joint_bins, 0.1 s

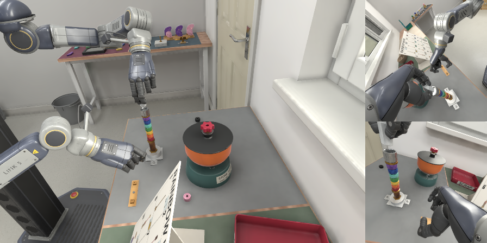R joints 49 34 -77 104 26 -67 46, 504 -78 94, 1 37 -93, 100 -1 1, 29, tips 16 17 107, 16 78 108, 6 44 74, -10 40 66, -22 39 60. L joints 28 81 -69 74 97 -78 -37, 539 45 249, 0 0 -100, -17 99 0, 11, tips 15 -33 124, 23 -59 125, 6 -59 125, -10 -43 56, -22 -42 51. Torso joints 548. Base. Camera 769 -540 585, -15 80 -58, 99 12 -8

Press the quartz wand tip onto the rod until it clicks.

128 128 128 128 128 128 128 76 128 128 128 128 128 128 128 128 128 128 128 128 128 128 128 127 127 128 127 128 128 123 0 128 128 128 128 128 128 128 128 128 128 128 128 128 128 128 128 128 128 128
